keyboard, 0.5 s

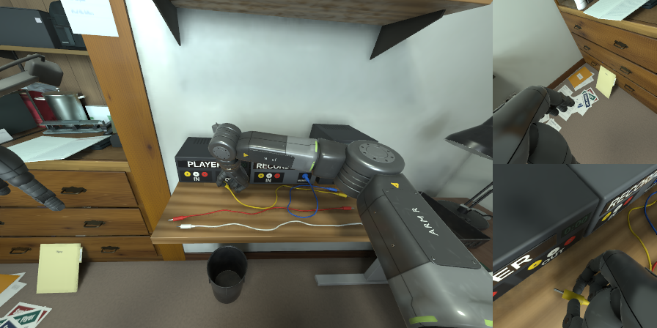R -53 368 448, -47 88 9, 80 38 47, 0, tips 18 36 106, 18 57 108, 7 45 62, -10 44 56, -22 42 51. L -343 201 197, 3 98 17, 98 0 -18, 96, tips 15 12 123, 21 -106 124, 4 -106 125, -13 -107 122, -28 -104 102. Base. Head -20 22. Camera 406, 3 51 86, 100 -6 0

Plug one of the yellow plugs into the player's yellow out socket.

R> a9 f2 w15 i2 e17 x1
